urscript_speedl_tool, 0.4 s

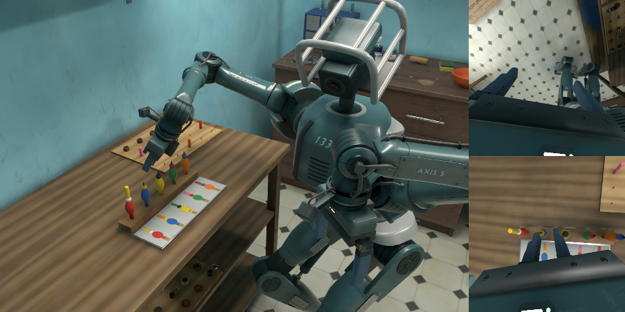R -255 651 1006, -49 86 14, 28 0 96, 26. L 175 541 536, 0 100 0, -33 0 94, 110. Base. Camera 822, -1 53 85, 100 2 0

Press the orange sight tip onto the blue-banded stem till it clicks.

speedl(in_tool([-0.020, 0.232, 0.056, -0.07, -0.01, 0.17]), a=5) # right
rq_move(195) # right
speedl(in_tool([0.000, 0.000, 0.000, 0.00, 0.00, 0.00]), a=5) # left
rq_move(0) # left
set_base([0.000, 0.000, 0.000])
